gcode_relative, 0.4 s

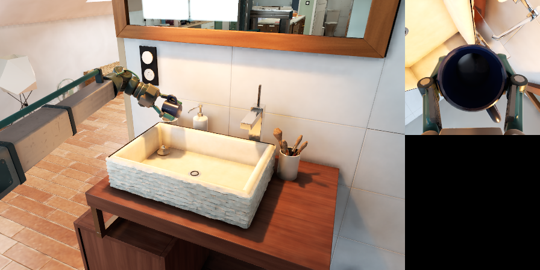R 963 -8 206, 32 -79 -53, 83 -3 55, 56. Base. Camera 46 -544 626, 82 37 -44, 42 -91 0

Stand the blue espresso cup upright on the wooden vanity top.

G91 G1 X-50.8 Y-79.1 Z0.0 A15.8 B0.6 C-1.5 S43.1
